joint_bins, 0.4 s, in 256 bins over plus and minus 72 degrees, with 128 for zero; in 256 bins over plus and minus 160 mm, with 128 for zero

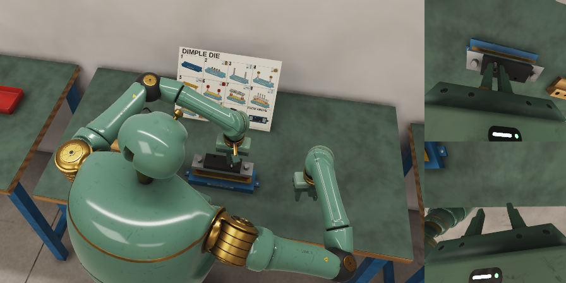R joints 41 57 -30 115 126 -143 -115, 406 -342 171, 0 0 -100, 51 -86 0, 49. L joints 103 -1 -108 85 125 -86 126, 422 -59 163, 0 0 -100, -31 95 0, 12. Torso joints 390. Base. Camera -340 -391 1352, 54 29 -79, 48 -88 0

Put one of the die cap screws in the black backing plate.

128 128 128 128 128 128 128 114 130 127 125 128 129 131 140 0 128 128 128 128
